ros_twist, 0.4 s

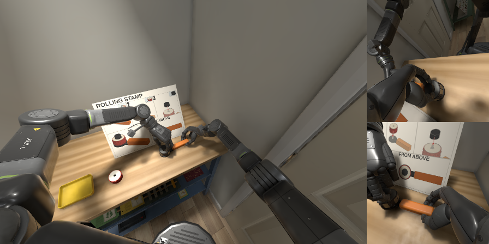R 535 110 18, -37 43 -83, 76 65 0, 22, tips 15 29 124, 23 66 125, 7 66 125, -11 43 56, -22 42 50. L 447 210 55, 0 1 -100, 17 98 1, 22, tips 15 -29 124, 24 -65 125, 6 -66 125, -10 -41 58, -21 -40 53. Base. Camera 73 20 660, 68 15 -71, 22 -98 0

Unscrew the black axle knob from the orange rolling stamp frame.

right_twist: {linear: {x: -0.001, y: -0.001, z: 0.001}, angular: {x: 0.00, y: 0.00, z: 0.00}}
right_gripper: {position: 0.008}
right_thumb: {thumb_x: -0.004, thumb_y: -0.017, thumb_z: 0.010}
right_index: {index_x: 0.002, index_y: 0.006, index_z: 0.000}
right_middle: {middle_x: -0.001, middle_y: 0.007, middle_z: 0.005}
right_ring: {ring_x: 0.000, ring_y: 0.000, ring_z: 0.000}
right_little: {little_x: 0.000, little_y: 0.000, little_z: 0.000}
left_twist: {linear: {x: 0.000, y: 0.000, z: -0.001}, angular: {x: 0.01, y: 0.01, z: 1.39}}
left_gripper: {position: 0.007}
left_thumb: {thumb_x: 0.001, thumb_y: -0.009, thumb_z: -0.002}
left_index: {index_x: -0.001, index_y: 0.003, index_z: 0.000}
left_middle: {middle_x: -0.002, middle_y: 0.003, middle_z: -0.001}
left_ring: {ring_x: -0.002, ring_y: -0.002, ring_z: -0.004}
left_little: {little_x: 0.000, little_y: 0.000, little_z: 0.000}
cmd_vel: {linear: {x: 0.000, y: 0.000}, angular: {z: 0.000}}
